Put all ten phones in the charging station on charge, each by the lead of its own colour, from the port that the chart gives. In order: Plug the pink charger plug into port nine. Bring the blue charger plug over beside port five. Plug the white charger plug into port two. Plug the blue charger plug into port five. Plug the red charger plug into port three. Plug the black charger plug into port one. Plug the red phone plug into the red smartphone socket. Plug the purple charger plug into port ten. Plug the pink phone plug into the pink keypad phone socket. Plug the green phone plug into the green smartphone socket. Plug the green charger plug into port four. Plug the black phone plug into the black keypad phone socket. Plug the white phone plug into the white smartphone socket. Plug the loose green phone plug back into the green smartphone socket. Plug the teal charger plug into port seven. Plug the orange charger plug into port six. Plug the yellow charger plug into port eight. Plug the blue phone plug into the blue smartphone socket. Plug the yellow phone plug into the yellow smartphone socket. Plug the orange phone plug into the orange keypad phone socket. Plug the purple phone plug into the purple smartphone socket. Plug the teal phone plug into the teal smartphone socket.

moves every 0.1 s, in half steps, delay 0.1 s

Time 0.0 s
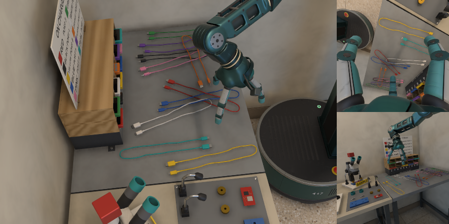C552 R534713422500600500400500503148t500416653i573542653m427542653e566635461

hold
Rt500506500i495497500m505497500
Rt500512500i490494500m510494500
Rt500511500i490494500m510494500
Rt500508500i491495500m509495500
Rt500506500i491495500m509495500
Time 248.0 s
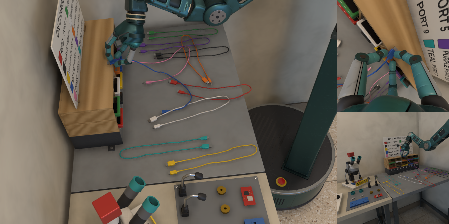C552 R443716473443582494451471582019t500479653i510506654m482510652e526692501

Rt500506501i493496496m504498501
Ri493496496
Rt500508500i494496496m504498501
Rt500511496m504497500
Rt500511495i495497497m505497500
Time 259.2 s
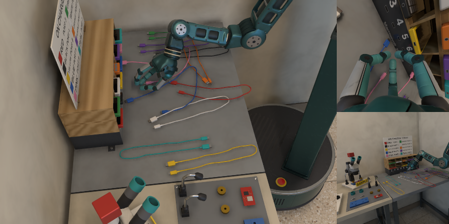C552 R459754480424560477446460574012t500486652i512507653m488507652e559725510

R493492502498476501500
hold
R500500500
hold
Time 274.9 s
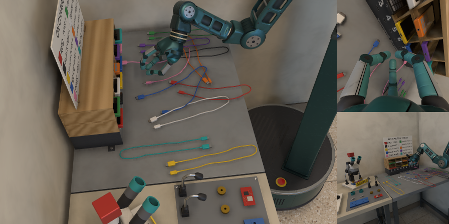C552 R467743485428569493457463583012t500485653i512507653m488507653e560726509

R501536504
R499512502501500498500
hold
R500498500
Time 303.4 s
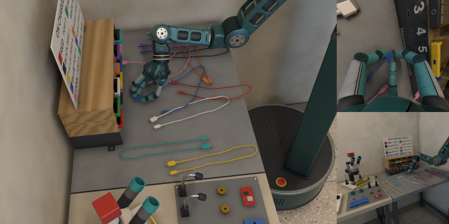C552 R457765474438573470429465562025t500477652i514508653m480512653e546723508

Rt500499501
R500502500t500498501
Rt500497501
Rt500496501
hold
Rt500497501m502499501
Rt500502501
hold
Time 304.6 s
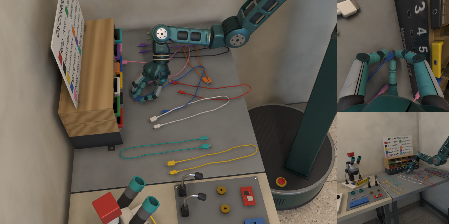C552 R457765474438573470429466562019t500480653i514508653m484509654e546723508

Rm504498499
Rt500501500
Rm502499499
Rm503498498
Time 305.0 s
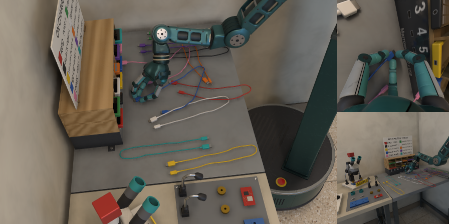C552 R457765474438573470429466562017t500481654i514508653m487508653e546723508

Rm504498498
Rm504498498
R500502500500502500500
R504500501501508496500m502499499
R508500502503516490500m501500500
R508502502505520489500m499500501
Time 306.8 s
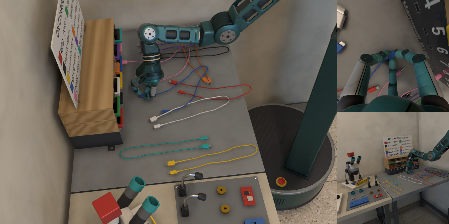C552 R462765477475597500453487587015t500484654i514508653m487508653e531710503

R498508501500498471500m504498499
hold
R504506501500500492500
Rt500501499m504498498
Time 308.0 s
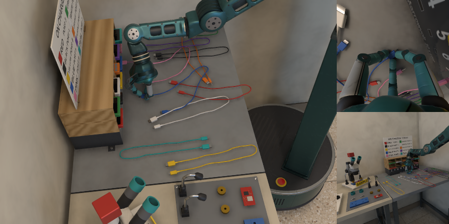C552 R461765478490600500451495587017t500480653i513508652m487507652e523699502

Rt500497501m498501500
Ri500500501m498501500
Ri500500501m497501500
Ri499500500m497502500
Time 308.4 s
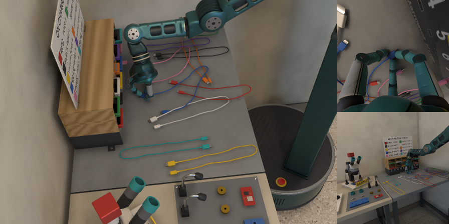C552 R461765477490600500451495587021t500477654i513508652m485509652e523699502

hold
hold
hold
hold
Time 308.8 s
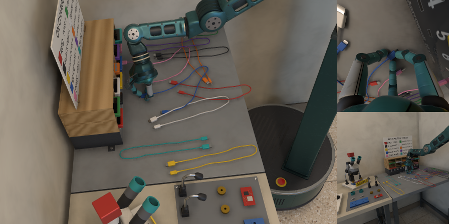C552 R461765477490600500451495587023t500477654i513508652m482510652e523699502

hold
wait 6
R504508501495500505500
R504508501488500511500
hold
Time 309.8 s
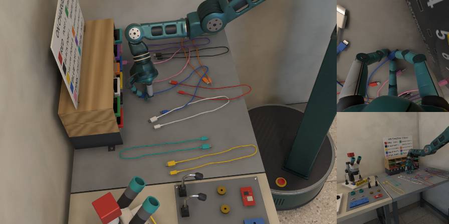C552 R461766478486599497452496587022t500477654i513508652m482510652e526704504

hold
Rt500499500
hold
Rt500503499i499499501m502499500
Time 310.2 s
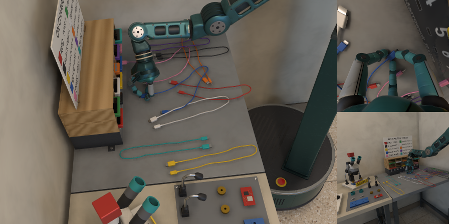C552 R461766478485599495452497587022t500477654i513508652m482510652e527705504

Rt500511498i497498501m505497501
Rt500512497i495497500
Rt500507498i495497500m505497500
Rt500506497m505497500
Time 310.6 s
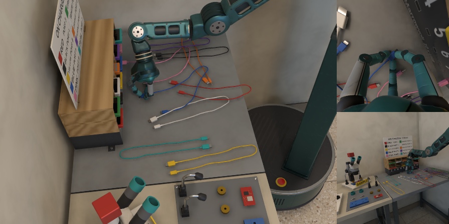C552 R461765477484599495452496587015t500483653i512507653m485509654e527705504

Rt500507497m505497500
R504510501t500507496i497498499
Rt500508496m506496499
Rt500508495
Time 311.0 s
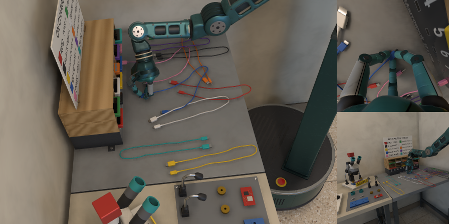C552 R461765478484599495452496587014t500484653i512507653m486508655e527705504

hold
hold
hold
R502506499498498499500
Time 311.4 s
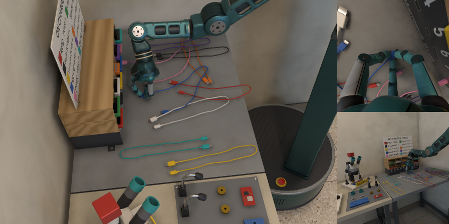C552 R461765478484599496452496587014t500484652i512507653m486508655e527705504

R502498499
R502486499
R502476501t500500502
R500480500t500498503
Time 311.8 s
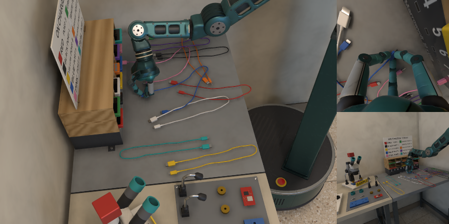C552 R462762477485599495451497587014t500485652i511506653m485509657e528705504

Rt500498503i498499500m506497498
R500498500
Rt500504499i499500500
Rt500507496
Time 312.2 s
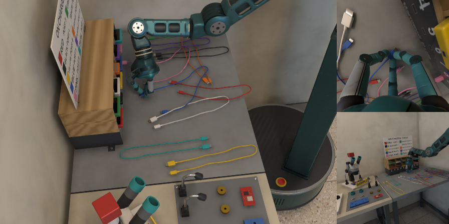C552 R462761477485599495451497587013t500481655i509505653m487508656e527705504

Rt500507495
Rt500506495
Rt500507495
hold
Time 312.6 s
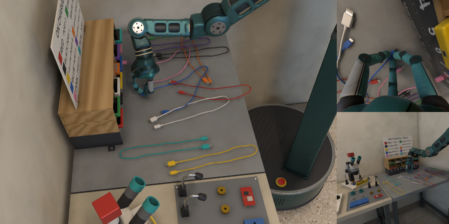C552 R462761477485599495451497587012t500484651i509505653m485508657e527705504

hold
Rt500505499i500500499m505497498
hold
hold
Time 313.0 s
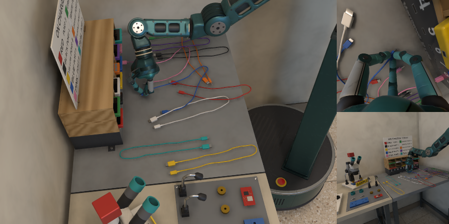C552 R462761477485599495451497587012t500486651i509505652m484509657e527705504

hold
Rt500498502i500500501
Rt500496502m505497498
Rt500496502
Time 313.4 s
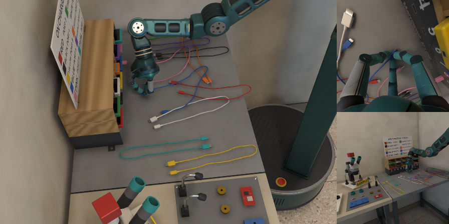C552 R462761477485599495451497587014t500482654i509505653m486508657e527705504

Rm504498499
Rt500502499
Rt500506497m503498499
hold
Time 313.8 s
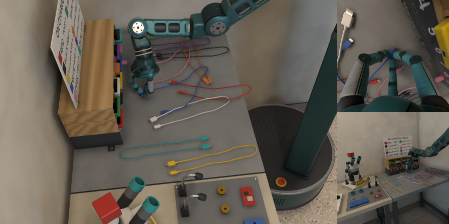C552 R462761477485599495451497587013t500481654i509505653m487508657e527705504

hold
Rt500503499
Rt500504499
Rt500505499
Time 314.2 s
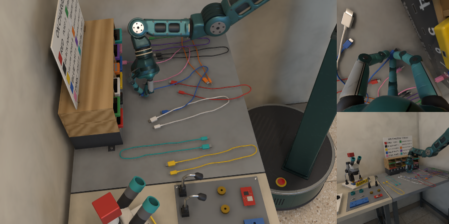C552 R462761477485599495451497587013t500483653i509505653m486508657e527705504

Rt500506498
Rt500507497
hold
hold
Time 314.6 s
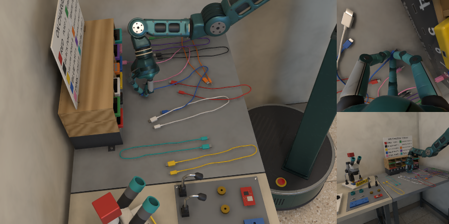C552 R462761477485599495451497587012t500485652i509505653m485509657e527705504

hold
Rt500498500
Rt500497501
Rt500496501
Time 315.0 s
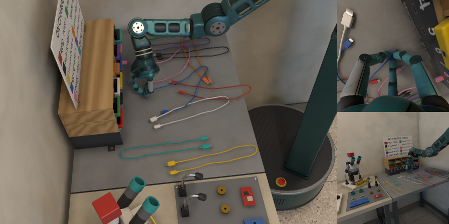C552 R462761477485599495451497587013t500482653i509505653m486508657e527705504

Rt500499500m504498499
Rt500503499
Rt500507497m503498499
hold
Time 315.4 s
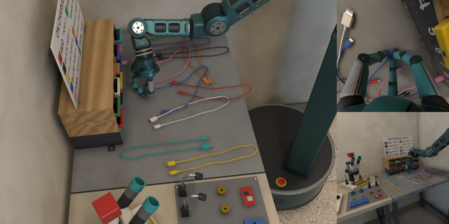C552 R462761477485599495451497587013t500482653i509505653m487508657e527705504

hold
Rt500503500
Rt500503500
Rt500504500
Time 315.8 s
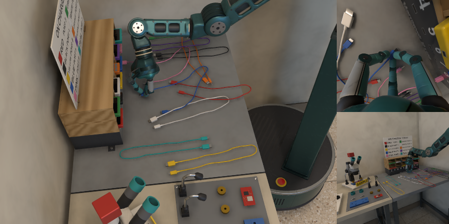C552 R462761477485599495451497587013t500483653i509505653m486508657e527705504

Rt500505499
Rt500506498
Rt500506496
hold
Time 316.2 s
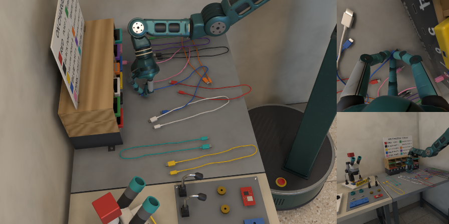C552 R462761477485599495451497587012t500485653i509505653m485509658e527705504

hold
hold
hold
hold
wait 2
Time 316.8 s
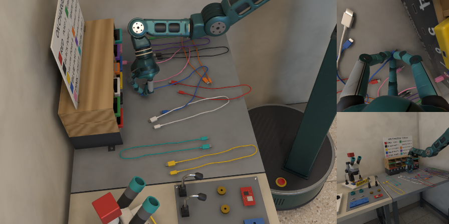C552 R462761477485599495451497587012t500486652i509505653m485509658e527705504

hold
R500482500499500504500
R498462499499500512500
R496448499499500527500
R497442497497498539500
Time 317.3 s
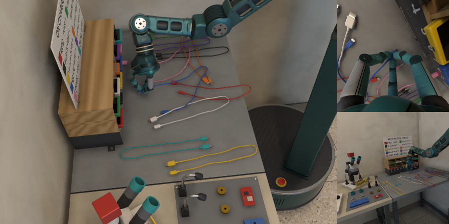C552 R461755477475597494451493587012t500486652i509505653m485509658e531710504

R491428493499496541500
R486412492501496540500
R478404490503496534500
R476404489503494528500
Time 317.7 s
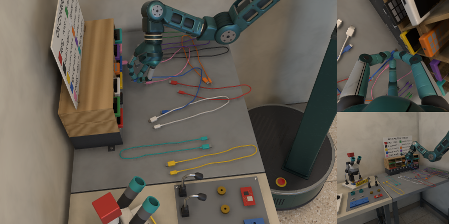C552 R457737476449586493453479586012t500486652i509505653m485509658e536715504

R474404489503494526500
R472408490504496522500
R462420489506498510500
R453436489504498499500
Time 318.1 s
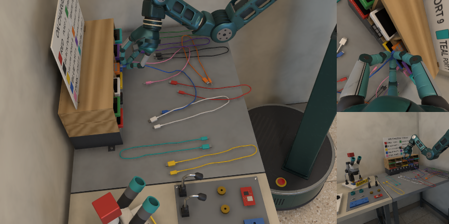C552 R451718474437578493454470583012t500486652i509505653m485509658e530708501

R455472491504498493500
R462502495503500490500
R480508498
R494502500501500498500
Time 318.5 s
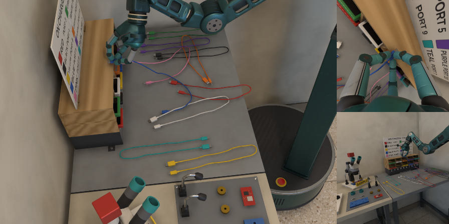C552 R443715472442581495452471582012t500486652i509505653m484509658e523698500

Rt500498501
R500500500t500497502i500500499
Rt500496502m505497498
Rt500499501
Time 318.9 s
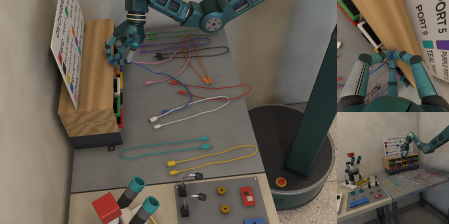C552 R443715472442581495451471582013t500481654i509505652m486508657e523698500

Rt500502500m504498499
Rt500505498
Rt500508496m503498499
Rt500510494i500500501
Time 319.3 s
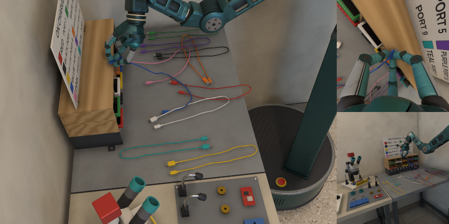C552 R443715472442581495451471582012t500483653i509505652m486508657e523698500

Rt500510493
Rt500509494
Rt500506497
hold
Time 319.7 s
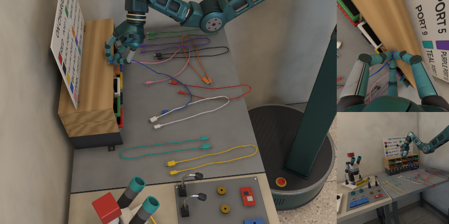C552 R443715472442581495451471582011t500487650i509505653m484509658e523698500

hold
R499502502499500498500t500495504i499500499
R498504506i499499499m505497498
R496506505t500496504
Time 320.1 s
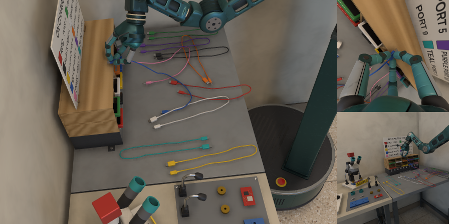C552 R443715473443582494451472583013t500482654i509505652m486508657e523698500

R498506501t500499502
Rt500502499
Rt500505496m503498499
Rt500504497i501500501
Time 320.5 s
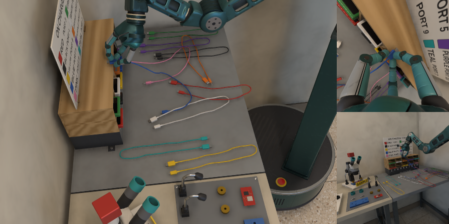C552 R443716473443582494451472583012t500482653i509505652m486508657e523698500

Rt500505496m504498499
Rt500507496
Rt500497498i497498500m496502500
Rt500494499i496498500
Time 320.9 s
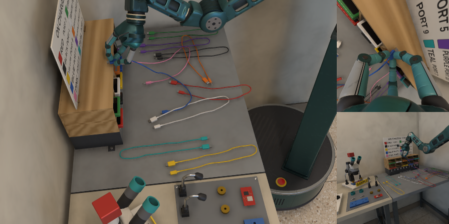C552 R443715473443582494451472583013t500482652i509505653m486508657e523698500

Rt500492500i495497499
Rt500495502i495497498m497501500
Rt500500502i495497497
Ri496498497
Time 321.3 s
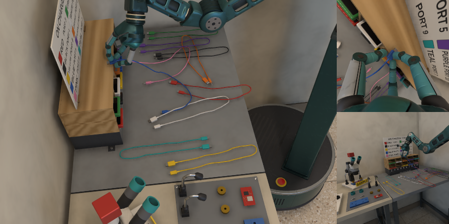C552 R443715473442581494451472583019t500475653i507504653m482510657e523698500

Rt500503500i498499497
Ri499499498m499501500
Rt500501500
Ri499500500
Ri500500501
hold
Ri499500501
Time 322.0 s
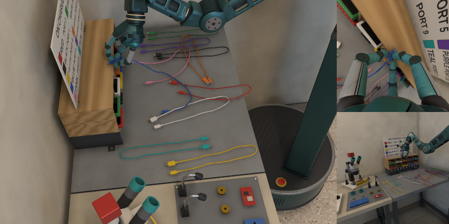C552 R443716473443582494451472583018t500478653i507504652m481511657e523698500

Rt500506499m504498497
Rm506497497
Ri500500501m506496497
Rt500504500m505497498
Rt500506499i500500499m508495496
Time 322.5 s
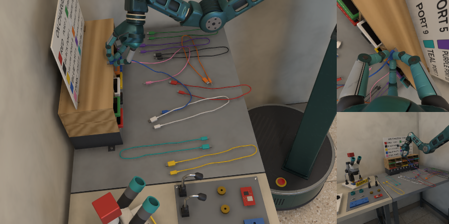C552 R443715473443582494451472583012t500483653i507504654m485508655e523698500

Rt500507499m509495496
Rt500508497i501501499m509495495
Rt500508496i500500498m509495495
Rt500508495i499499499
hold
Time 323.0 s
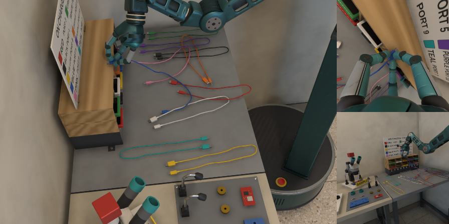C552 R443716473443582494451472583011t500484653i508505652m486508654e523698500

hold
hold
Rt500494500i493496496m497502500
Rt500494499i492495495m496502500
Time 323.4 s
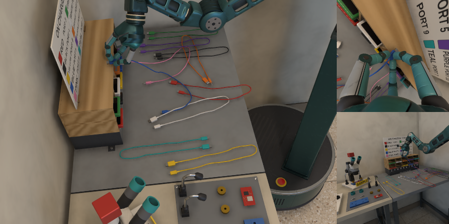C552 R443716473443582494451472583013t500481652i507504651m485509654e523698500

Rt500494499i491495495m495503500
Rt500498500i492495495m498501500
Rt500501501i493496496m501500500
Rt500502501i495497498m502499500
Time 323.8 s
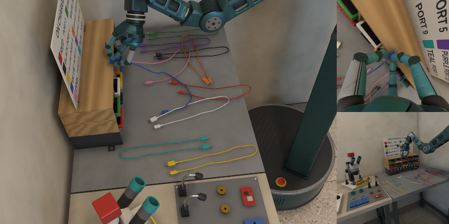C552 R443716473443582494451472583012t500478652i499499646m483510654e523698500

Ri501500502m502499500
Rt500501500i506503504
Rt500501500i509505505
Ri509505505
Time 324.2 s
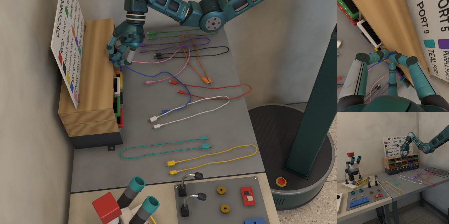C552 R443716473443582494451472583010t500480652i499500647m484509654e523698500

Ri509505505
Ri509505505
Ri509505505
R500502500501500504500i505503503
